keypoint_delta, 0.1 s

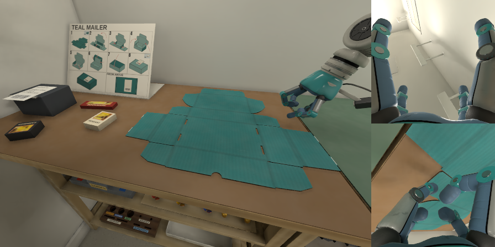R 311 216 365, -35 93 9, -91 -36 21, 6, tips 0 0 123, 19 0 91, 0 20 91, -19 0 91. L -147 -187 306, 98 -11 18, -7 63 77, 126, tips 0 73 123, 73 0 123, 0 -73 123, -73 0 123. Base. Head 13 34. Camera 258, 0 56 83, 100 0 0

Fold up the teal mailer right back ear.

R500500500496499501504502499t500500500i500500500m500500500r500500500 L517534524487557483488467613 B500500500
